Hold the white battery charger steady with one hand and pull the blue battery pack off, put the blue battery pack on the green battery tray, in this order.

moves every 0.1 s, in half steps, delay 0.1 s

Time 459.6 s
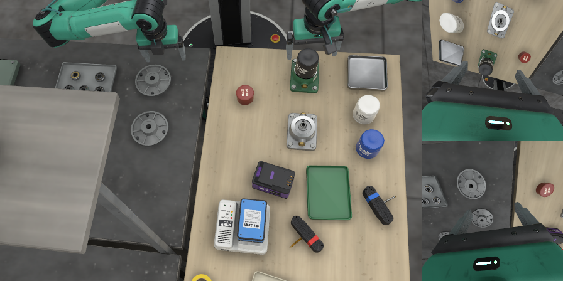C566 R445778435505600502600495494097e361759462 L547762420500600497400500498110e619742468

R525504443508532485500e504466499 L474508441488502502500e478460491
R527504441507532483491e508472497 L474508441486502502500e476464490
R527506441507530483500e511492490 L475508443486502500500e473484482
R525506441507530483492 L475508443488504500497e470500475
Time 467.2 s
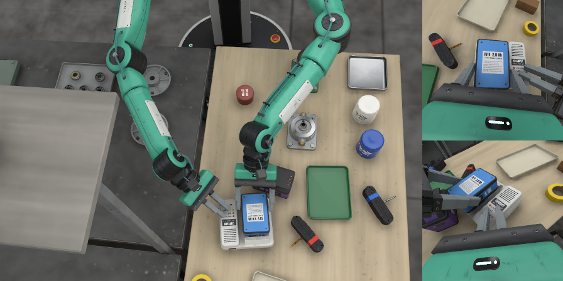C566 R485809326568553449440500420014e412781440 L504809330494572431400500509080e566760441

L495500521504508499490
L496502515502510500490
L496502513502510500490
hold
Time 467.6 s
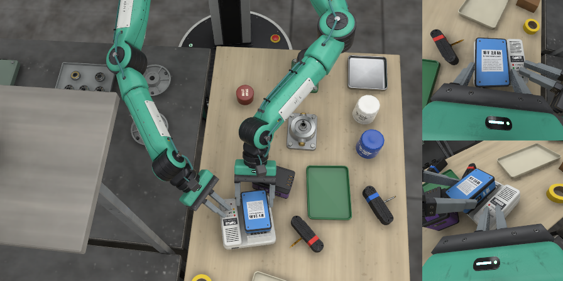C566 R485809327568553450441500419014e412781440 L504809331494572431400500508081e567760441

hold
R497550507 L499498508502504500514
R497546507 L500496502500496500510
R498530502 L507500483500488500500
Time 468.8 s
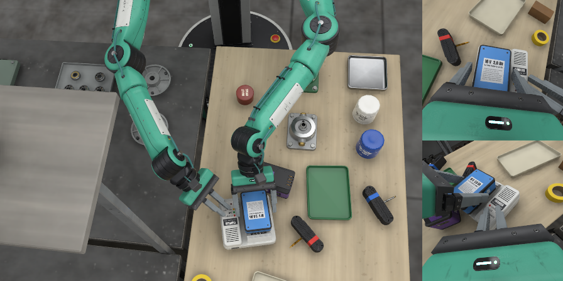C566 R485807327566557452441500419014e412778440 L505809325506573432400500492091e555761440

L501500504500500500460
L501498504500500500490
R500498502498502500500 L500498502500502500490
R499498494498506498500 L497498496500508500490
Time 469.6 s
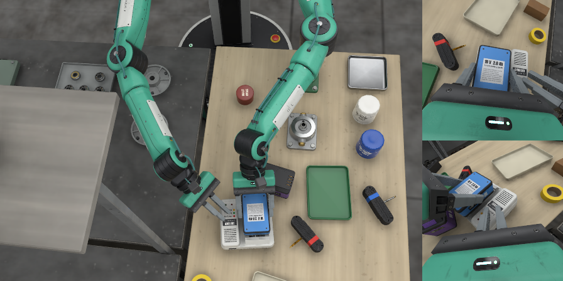C566 R485808322563554445434500425014e415778439 L504809322498573432400500503075e553763440

R497502482495512495500 L490500489498516500500
R499512492 L493500495500510500500
R498522500498502500500 L496500499
R499526504 L496502503
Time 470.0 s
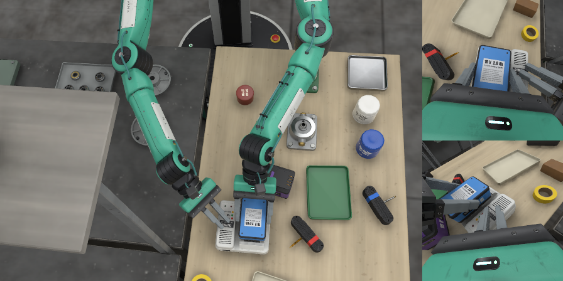C566 R484809318561550439429500430014e418780439 L503809319491573432401500513075e550764440

R499534506 L498502502
R499544504 L498502500
R499550504
hold
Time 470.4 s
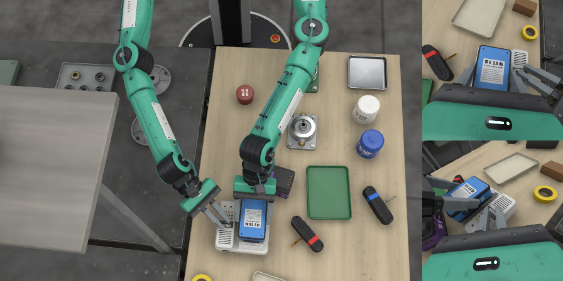C566 R484809318562547437429500430014e418782440 L503809319491573432401500513075e548764440

hold
R496560501509502507500 L499504504
R496566499 L499504508
R496570501509502509500 L500502512
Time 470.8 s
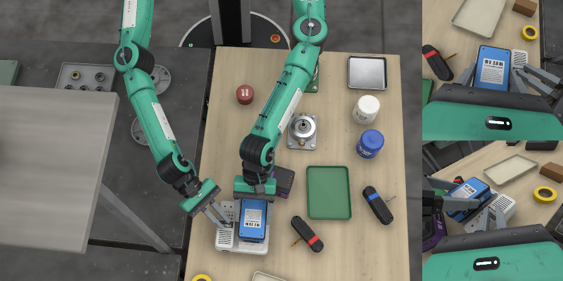C566 R484809317562545436428500431014e419782440 L503809319491573432401500513075e549765440

R496574501 L501502518
R494574501510502511500 L501502520
R495574505 L501502518
R495572507 L501502516e529486501
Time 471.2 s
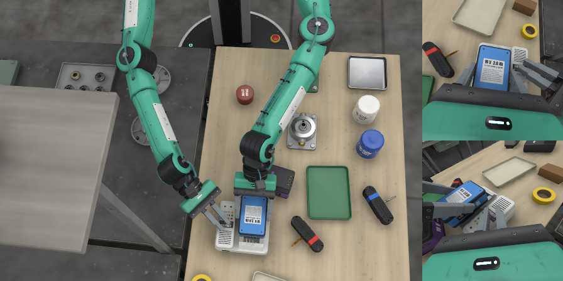C566 R484809317561543434427500432014e419783440 L503809323491573432401500513075e555764440

R495568509514498512500e520506501 L501502518e529488501
Re526502500
hold
R497568507512498510500
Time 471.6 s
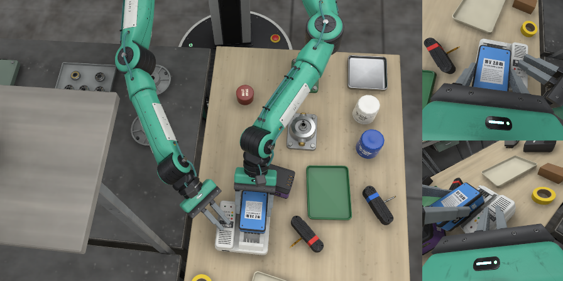C566 R484809317561544435427500431014e419782440 L503809325491573432401500513075e558763440

hold
hold
L500502514
L502502524
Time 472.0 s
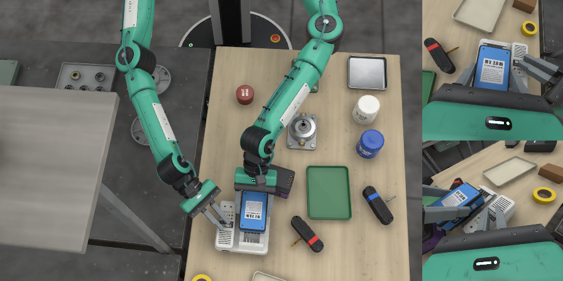C566 R484809317562544435428500431014e419782440 L503809325491573432401500513075e560763440

L502502526
R497566507 L502500524
R497560507 L502496514
R495554507 L502490502500500500500
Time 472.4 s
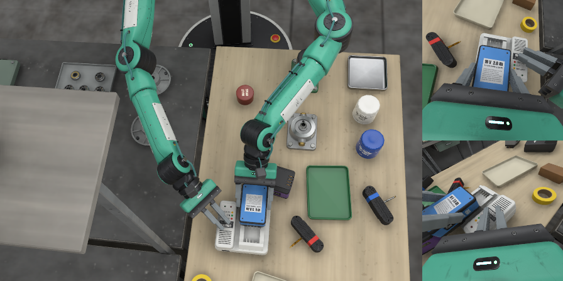C566 R484809317562544435428500431014e419782440 L504809331491573432401500513075e566762441

R495548507 L500476500
R497540507510498511500 L500462502
R497532507 L501450506
R497526507 L502446510
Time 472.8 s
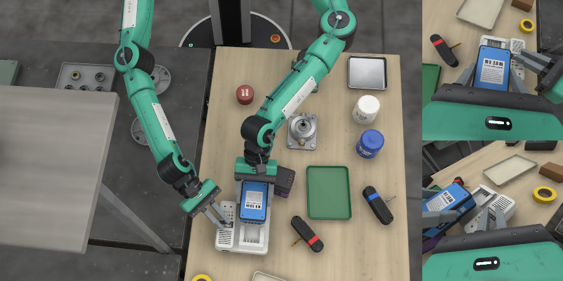C566 R484809317562546436428500430014e418781440 L504803332491573432401500513075e567758441

R497524507 L501460508e504476501
hold
hold
hold
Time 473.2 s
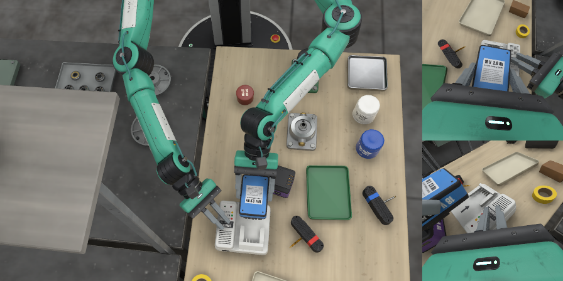C566 R484809317561548437428500430014e418781440 L504797333491573432401500513075e569755441

hold
hold
L500500500
L500502498
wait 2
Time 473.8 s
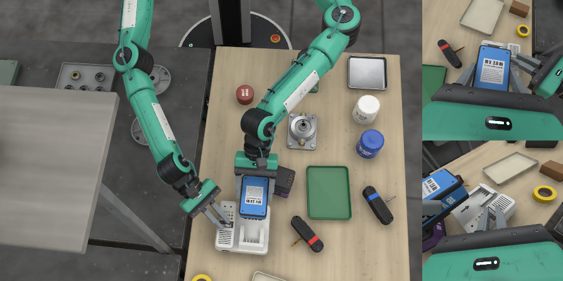C566 R484809317561548437428500430014e418780440 L504797332491573432401500513075e568755441

L500498500
hold
R499518504 L506498501
R499498504 L525494506
R497474507503500504528 L552490510500498500500
R496442511 L578488516
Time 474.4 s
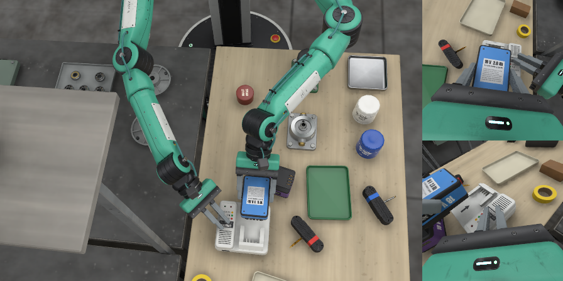C566 R484809317561550438428500430016e416779439 L508797332491573432401500513075e574755442

R489420518500500502534 L590488520498498500500e572498521
R478424528 L597492521e570500521
R471438531 L596498519500498500500e569504527
R472458529 L594504517500496500500e563506528
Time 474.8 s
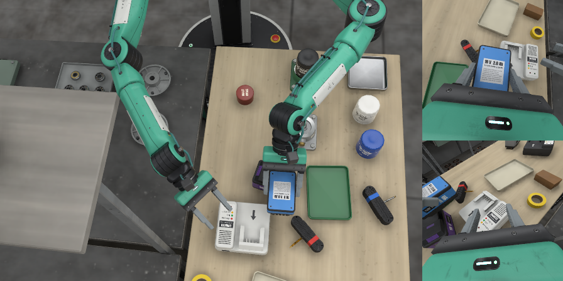C566 R480794321560550438428499431060e405771440 L528796336492573432401500511075e592754448

R479474524 L594508517e557510525
R490488514 L594514517500498500500e555516528
L588526516500498500500e549516529
L573540515500498500500
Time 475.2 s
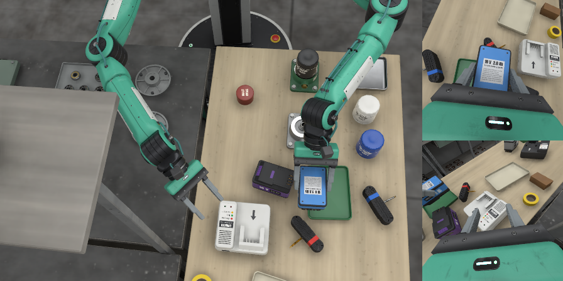C566 R477789325560550438428500430060e400770441 L549799339494573432400500509075e605756455

L555548511500498500500
L533552507
L515550506500498500500
L505542503
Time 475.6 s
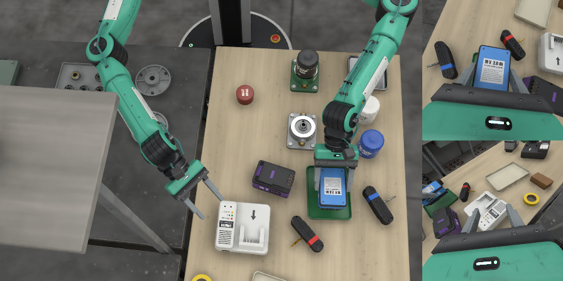C566 R477789325560550438428500430060e400770441 L560811340494573432400500508075e610762458

L501534504
L498526502
L498518502
L499508504
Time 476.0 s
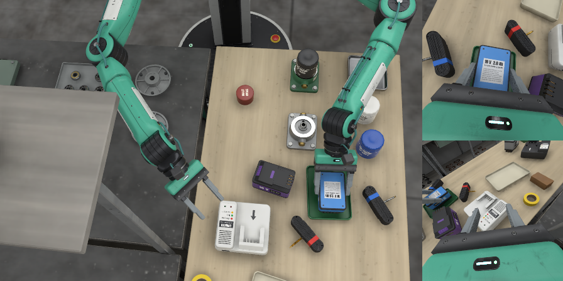C566 R477789325560550438428500430060e400770441 L560818340495573432400500508075e610766458

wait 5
R498498502
hold
R498500502
hold
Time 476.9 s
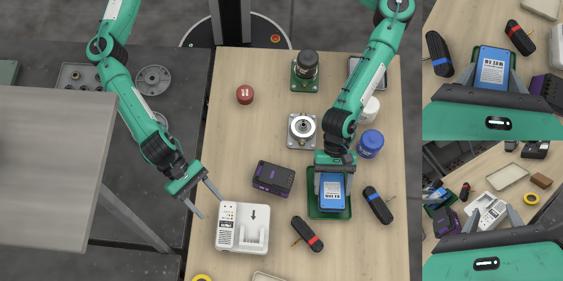C566 R477789325560550438428500430060e400770441 L560818340495573432400500508075e610766458

hold
L498510502500500500525
hold
hold
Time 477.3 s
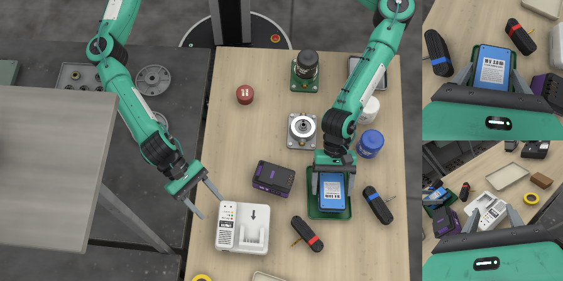C566 R477790325560550438428500430060e400771441 L560820340495573432400500508100e609766458

L499496504
hold
R498496502 L500480502e493488493
L500456502
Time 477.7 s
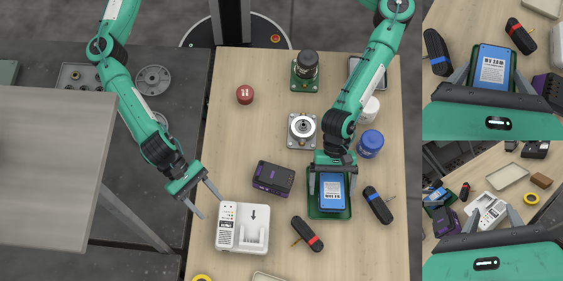C566 R477789325560550438428500430060e400770441 L560818340495573432400500508100e610765458

L498428502
L499410504
L499408504e495462497
L498422502e491464493
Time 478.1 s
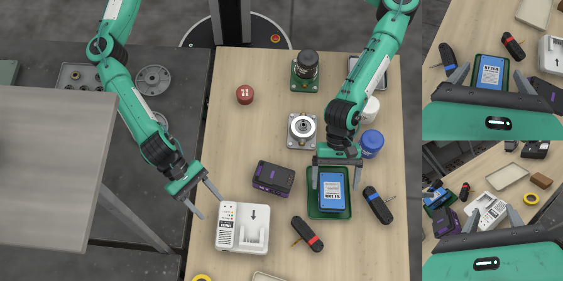C566 R477789325560550438428500430060e400770441 L560801341495573432400500508100e611757459

L498450502
L498482502
hold
L498498502
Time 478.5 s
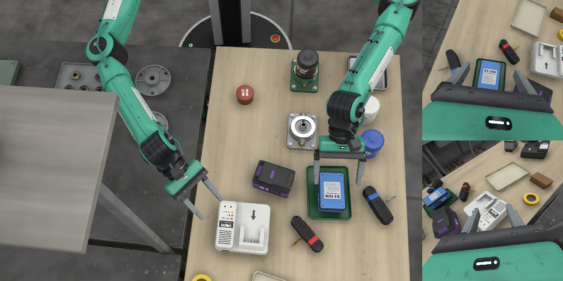C566 R477789324560550438428500430060e400770441 L560794340495573432400500508100e610754459

hold
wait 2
L499494504
hold
L498496502
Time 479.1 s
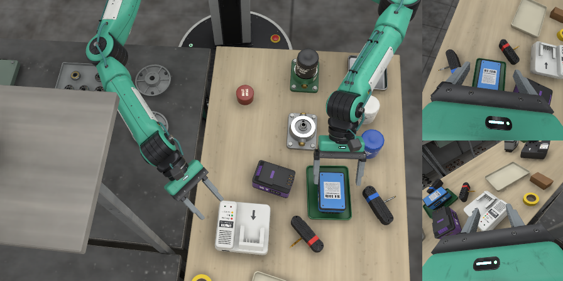C566 R477789324560550438428500430060e400770441 L560794341495573432400500508100e610754459

hold
hold
hold
hold
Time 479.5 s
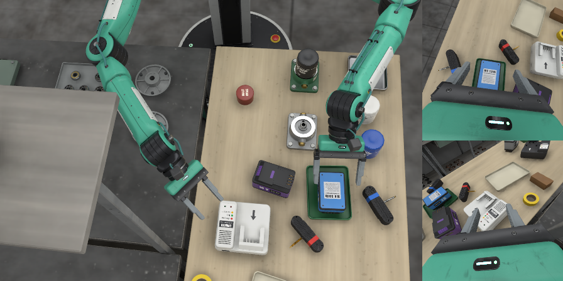C566 R477789324560550438428500430060e400770441 L560794341495573432400500508100e610754459

hold
hold
hold
hold
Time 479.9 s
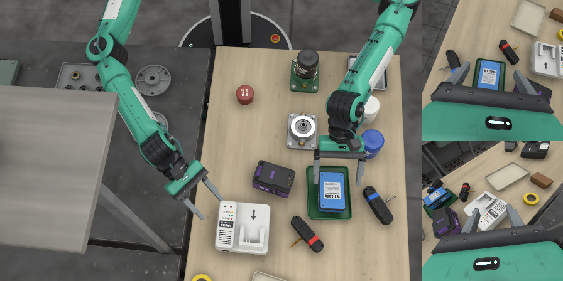C566 R477789325560550438428500430060e400770441 L560794341495573432400500508100e610754459

done
